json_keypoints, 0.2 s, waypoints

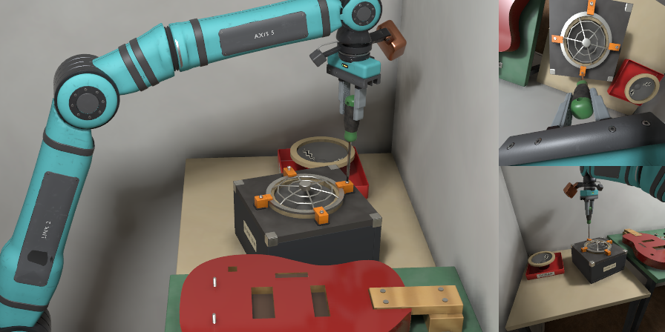R 742 -299 1095, 0 0 -100, -2 100 0, 31. Base. Camera -357 -1456 1814, 52 72 -47, 81 -59 -2
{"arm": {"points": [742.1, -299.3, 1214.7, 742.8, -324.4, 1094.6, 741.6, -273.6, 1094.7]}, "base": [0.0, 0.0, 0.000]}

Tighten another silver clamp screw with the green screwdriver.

{"arm": {"points": [740.7, -299.1, 1212.2, 728.0, -315.7, 1092.1, 753.6, -281.9, 1092.2]}, "base": [0.1, 0.1, 0.000]}
